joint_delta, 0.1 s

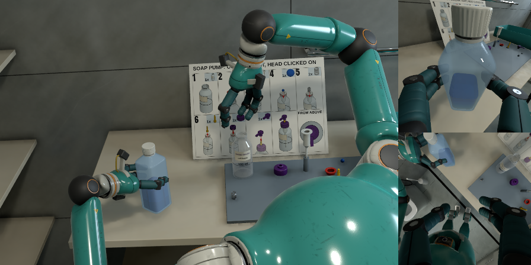R joints 148 66 -65 110 -61 100 -17, 406 -83 1128, 24 13 -96, 20 -98 -8, 53, tips 0 -36 145, 12 35 146, -12 35 146. L joints 65 36 -1 101 -94 75 -124, 586 61 940, 26 -90 -35, -96 -27 1, 56, tips 0 38 145, 12 -35 146, -12 -35 146. Torso joints 356. Base. Camera -578 674 1768, 73 -48 -48, -58 -81 -7

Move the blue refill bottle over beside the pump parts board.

R518495452473508490712501t500500500i500500500m500500500 L493466460567433468572485t500462486i500532491m500530492 B500500500
